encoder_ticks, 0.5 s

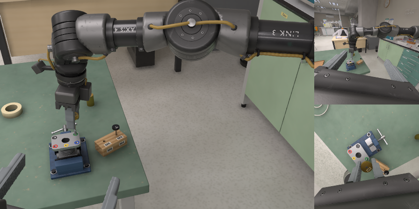R joints 95 -7 -140 21 -66 45 -67, 729 -167 136, 10 1 -99, 28 -96 2, 29. L joints 47 56 -28 119 -40 24 -112, 499 173 365, 21 -97 -7, -96 -20 -18, 110. Torso joints 744. Camera 300 404 686, 27 -76 -59, -94 -34 2
3125,1963,460,2282,1302,2561,1281,29,2578,2685,1730,3404,1596,2317,776,110,744

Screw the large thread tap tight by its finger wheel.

3122,1961,454,2272,1301,2574,2028,24,2579,2685,1731,3405,1596,2317,776,110,744
